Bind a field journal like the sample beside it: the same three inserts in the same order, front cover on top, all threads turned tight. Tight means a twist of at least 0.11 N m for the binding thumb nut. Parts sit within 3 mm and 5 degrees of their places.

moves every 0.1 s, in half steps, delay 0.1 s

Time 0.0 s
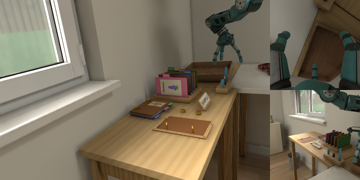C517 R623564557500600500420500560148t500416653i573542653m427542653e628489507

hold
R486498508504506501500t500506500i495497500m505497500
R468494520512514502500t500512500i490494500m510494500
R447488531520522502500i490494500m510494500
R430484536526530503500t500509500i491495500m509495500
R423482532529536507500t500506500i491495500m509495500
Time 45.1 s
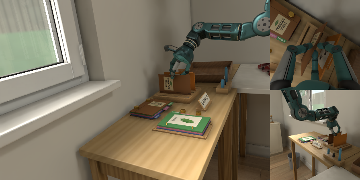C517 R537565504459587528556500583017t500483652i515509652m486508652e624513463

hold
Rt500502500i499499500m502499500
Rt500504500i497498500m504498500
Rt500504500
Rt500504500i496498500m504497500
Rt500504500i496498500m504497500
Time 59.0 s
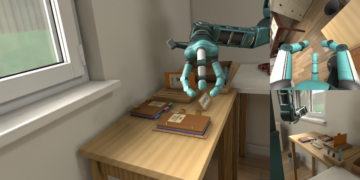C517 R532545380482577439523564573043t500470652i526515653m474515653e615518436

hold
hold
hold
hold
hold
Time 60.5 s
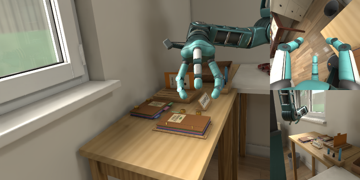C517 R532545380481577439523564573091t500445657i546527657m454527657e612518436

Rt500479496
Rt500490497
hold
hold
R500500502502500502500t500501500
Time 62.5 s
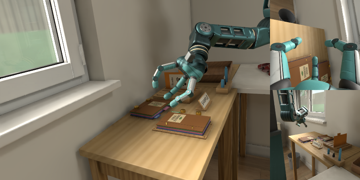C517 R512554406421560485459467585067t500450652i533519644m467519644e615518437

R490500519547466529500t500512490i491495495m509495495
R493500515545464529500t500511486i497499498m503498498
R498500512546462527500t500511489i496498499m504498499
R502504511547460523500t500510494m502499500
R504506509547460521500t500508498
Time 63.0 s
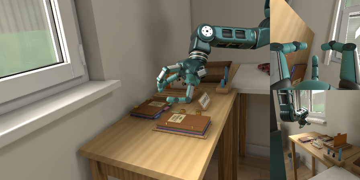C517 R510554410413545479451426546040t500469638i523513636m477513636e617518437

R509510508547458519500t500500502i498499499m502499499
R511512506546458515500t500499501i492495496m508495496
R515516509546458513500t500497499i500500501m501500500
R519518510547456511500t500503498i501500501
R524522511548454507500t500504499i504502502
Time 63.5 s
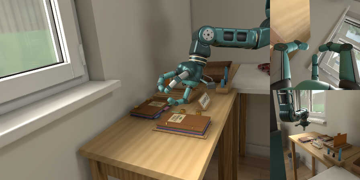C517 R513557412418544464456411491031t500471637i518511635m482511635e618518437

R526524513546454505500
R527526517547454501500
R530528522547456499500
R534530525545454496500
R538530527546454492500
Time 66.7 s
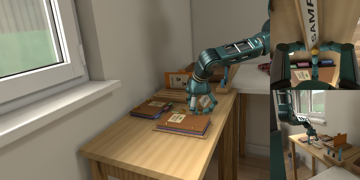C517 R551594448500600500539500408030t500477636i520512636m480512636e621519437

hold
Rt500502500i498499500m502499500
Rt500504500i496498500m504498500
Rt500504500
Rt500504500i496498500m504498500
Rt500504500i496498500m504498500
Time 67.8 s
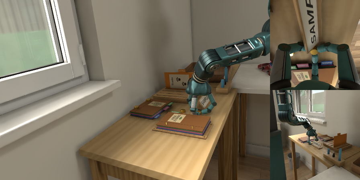C517 R551595448500600500539500408020t500480637i514508637m484510637e621519437

Rt500505497i495497496m507496496
Rt500505497i495497496
Rm507496496
hold
Rt500505498i495497497
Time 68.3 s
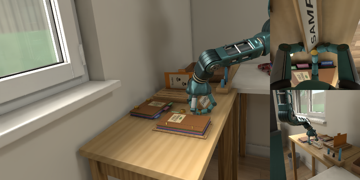C517 R551595449500600500539500408017t500482636i513507635m485509636e621519437

R500496500
R500478500
R500458500
R500444500
R498438500
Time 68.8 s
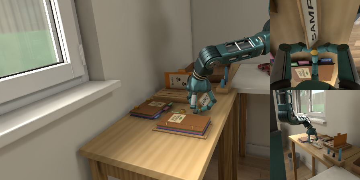C517 R551590449500600500539500408017t500482636i513507635m485509636e622519438

R495436493498502500500
R491442482498508500500t500505497
R480466456500518500500t500506497i494497496m508496495
R467490429500528498500t500507496i493496495m510495494
R461504413500532498500t500506497i494497497m509496495
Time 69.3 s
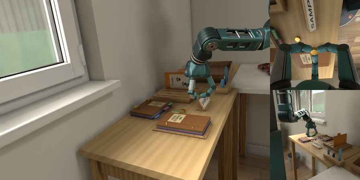C517 R549576444499600499532500405017t500482636i513507635m485509636e620519437

R458508409500534500500t500506496i493496495m510495494
R458510409500536500500t500507496i492495495m511495493
R459508413498536500500m510495493
R464508420498532500500m510495493
R470508431498526500500m511495493
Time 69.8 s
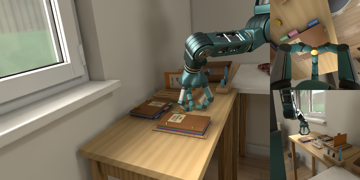C517 R538578420500600500501500400017t500482636i513508636m485509636e599514428

R480516456498516500500
R490522478498508500500
Rt500506496i493496495m509496494
R500504500t500505497i494497496m508497495
R500500502500500500500i495497497m508497495
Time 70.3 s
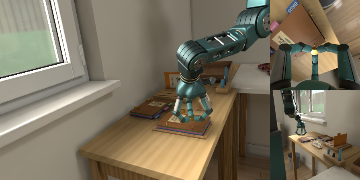C517 R533582410500600500487500401017t500482636i513508636m485509636e589509421

Rm508497495
Rm508497495
R500502500m508497495
R502512498m508497495
R502522498m508497495
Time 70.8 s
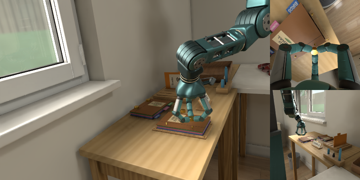C517 R533582410500600500487500401017t500482636i513508636m485509636e589509421

R502522498m508497495
R500518498m508498495
R500516498m508498495
R500512498m508498495
R500510500m508498495
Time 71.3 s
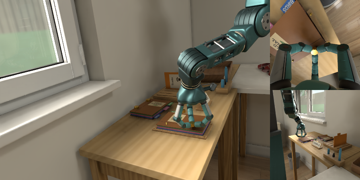C517 R534587409500600500487500401017t500482636i513508636m485509636e588508420

R500510500m508498496
Ri494497496m509497495
Rt500506497i493496495m510497494
Rt500508496i492496495m511496494
R498502498m511497494
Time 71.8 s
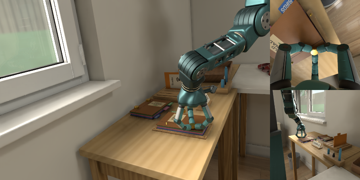C517 R534589410500600500487500401017t500482636i513507635m485508636e587508420

R500500500m511497494
Rm511497494
Rm511497494
Rm511497494
R500500500m511497493
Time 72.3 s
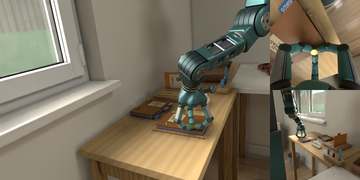C517 R534589410500600500487500401016t500482636i513508635m485508636e587508420

Rm511497493
Rm511497493
Rm511497494
Rm511497494
R498500498500530500500t500506496i495497497m509498495
R496502497500574500500t500504497i496498498m507499496
R494502497500604500500t500504498i498499499m506499497
R494502497500614500500t500503498m505500498
R496500497500614500500m504500498
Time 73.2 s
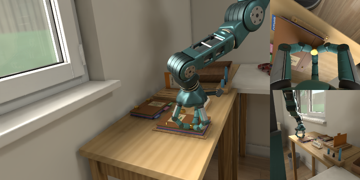C517 R534589410499600500437499422017t500481636i513508636m486508636e579504419

R496500499500614498500i497498498m504500498
R496500499498614498500t500505498m505500498
R496500499498616500500i496498498m506499498
R496500501498616502500m506499497
R496500501498614500500m506499497
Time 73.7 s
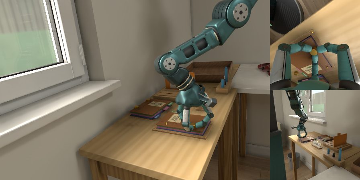C517 R533589410500600500401500516017t500481636i512507635m485509636e572500425

R498502502498614500500m506499497
R498502502500614500500t500504498i498498499m506499498
R500500502500614500500t500502499i499499499m503500499
R500500500500612502500t500499500i501500500m501500500
R500502498498556502500m499500500
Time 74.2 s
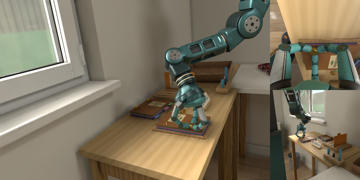C517 R533589410500600501464500593018t500481636i513507635m484509637e587510433

R500502498500466502500t500498500i502501500m499500499
R498504498500406500500t500497500i502501500m499501499
R498502498500386498500t500497500i502501500m498501500
R500500498500384498500t500499500
R502498498502384500500m499501500
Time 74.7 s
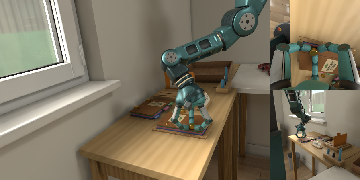C517 R533589410499600500425500566023t500478636i515509636m482510636e582507432

R504498499502386500500
R504498499500386498500
R502500498500386498500
R502500498502386498500i503502500
R502500500502386500500
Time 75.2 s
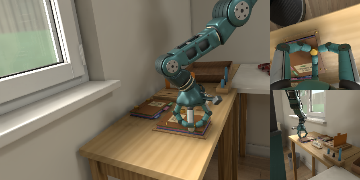C517 R533589410500600499405499468024t500478636i515509636m481511636e571499422

R502498500500388500500t500501501i500500501
R502498500500388500500t500503500i500500501m502499500
R502500500502388500500t500504499i496497498m505497498
R502500502502444500500t500508495i490494493m510494493
R500500500500534500500t500511492i485491488m515492489
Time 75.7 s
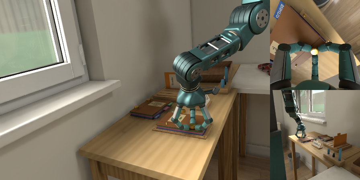C517 R534589410500600500476500403021t500480636i516509635m484509635e583506419

R496500499500594500500t500508495i489494493m510494493
R496500499500612500500t500507496i491495494m509495494
R498498500500616500500m508495495
R498498500500616500500t500506496m507496495
R498498500500614500500t500505497i493496495m507496496
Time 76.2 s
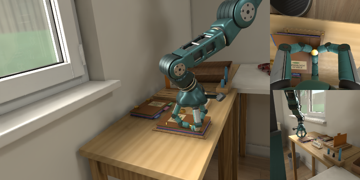C517 R534589410499600500411499454017t500482635i514508634m486508634e574500420

R498498500498616500500i493496496m506496496
R498498500498614500500i494496496m506497496
R498500500498614500500t500505497
R500500498498614500500t500504497i495497496m505497496
R500500498498614500500i496497497m505497497
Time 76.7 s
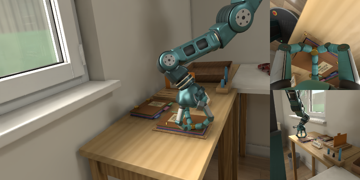C517 R533589410500600501416499554017t500482635i513508634m485509635e577504429

R500500498498614500500t500502499i498499499m503498499
R500500498500612500500t500499500i500500501m501500500
R500498498500556500500i501501500m500500499
R500500498500466502500t500498500m499500499
R498502500500406502500t500498500i502501499
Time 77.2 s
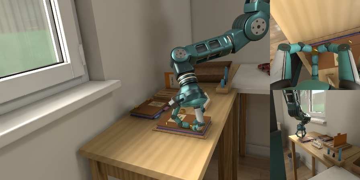C517 R534589410500600500476500597020t500481635i514508635m483510635e592513434

R498502500500386500500t500498500
R500500500502384498500
R502500500502384498500
R504500501502384498500
R504498501502386498500
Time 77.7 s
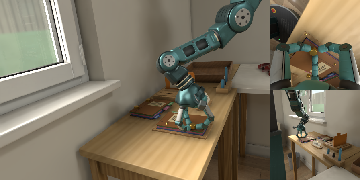C517 R533589410499600500404499530023t500478635i516509634m483510635e576504428

R502498498500386498500
R500498498500388498500i501501501m499500501
R500500500500388500500t500500501i502501501
R500500500502386500500i502501502m499501502
R502500500502386500500i500500501m501500501
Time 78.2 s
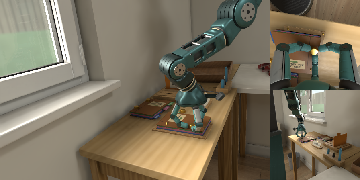C517 R533589410500600499426499432024t500478636i517510635m483510635e574500420

R502500500502388500500t500504498i496498498m504498498
R502500500502416500500t500509496i490494494m510494494
R502500500502460500500t500513493i485491489m515491489
Rt500510494i487493491m511493492
Rt500505497i493496495m505497496
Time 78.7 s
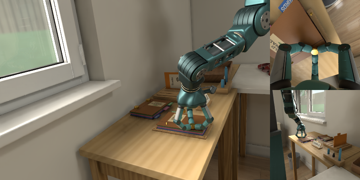C517 R534589410500600500488500401016t500482635i515508634m487508634e586508419

Rt500504498i494496497m504498498
R498498500498530500500t500503498i494497497
R498500500498574500500i495497497m503498498
R498500500500604500500
R498500500500614500500
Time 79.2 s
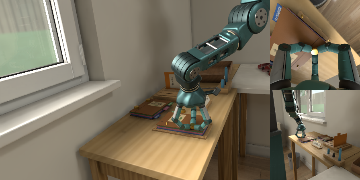C517 R533589410500600500455499411017t500482635i515508635m487508634e582505419

R500498500500614500500
R500498500498614500500i494497497m504498498
R500498498498614500500t500505497i494496496m504497497
R500498498498614500500
R498500498498614500500
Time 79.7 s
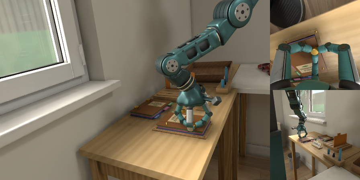C517 R533589410499600500400499495017t500482635i514508635m486508634e572500423

R498500498498614500500i495497497
R498498498498612500500
R498498498498612500500
R498500498500614500500t500502499i498499499m502498499
R498500498500614502500t500499500i500500499m501500500
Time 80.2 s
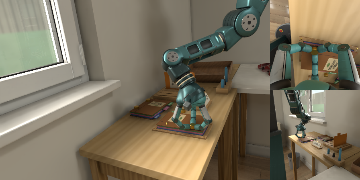C517 R534589410500600500445500584017t500482635i514508635m486508634e584508432

R499498496500556502500i501501500m499500500
R498500498500466502500t500498500i502501500m499500499
R496502497500404500500t500498500
R498502500500386500500m500500499
R498500500500384498500
